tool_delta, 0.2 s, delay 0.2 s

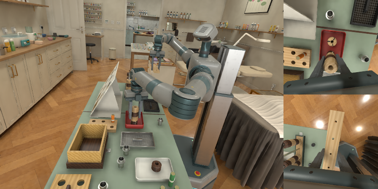R 158 393 1432, 0 100 0, 100 0 7, 50. L 2 519 815, 0 100 0, 95 0 32, 44. Base. Camera 580, 4 42 91, 100 -9 0

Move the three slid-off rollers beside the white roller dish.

R500500500500500500490 L499500492500500500489 B500500500
